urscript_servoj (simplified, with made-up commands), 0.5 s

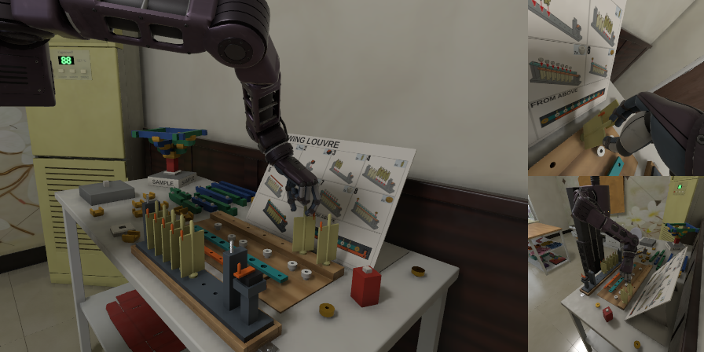R joints 87 44 -124 88 55 -75 133, 516 -325 912, 0 0 -100, 29 -96 0, 24, tips 12 21 104, 20 58 105, 6 58 105, -8 34 55, -18 33 50. Torso joints 766. Base. Camera -4 -762 1143, 66 71 -23, 74 -67 2
servoj([1.5136, 0.7757, -2.1692, 1.5331, 0.9663, -1.3144, 2.3188])
rq_move(181)
set_thumb([0.012, 0.021, 0.104])
set_index([0.020, 0.058, 0.105])
set_middle([0.006, 0.058, 0.105])
set_ring([-0.008, 0.034, 0.055])
set_little([-0.018, 0.033, 0.050])
set_torso([0.766])
set_base([0.000, 0.000, 0.0000])

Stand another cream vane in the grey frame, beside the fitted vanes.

servoj([1.4509, 0.7456, -2.1635, 1.4704, 0.9472, -1.2800, 2.3337])
rq_move(156)
set_thumb([0.013, 0.017, 0.104])
set_index([0.020, 0.061, 0.105])
set_middle([0.006, 0.061, 0.105])
set_ring([-0.008, 0.034, 0.056])
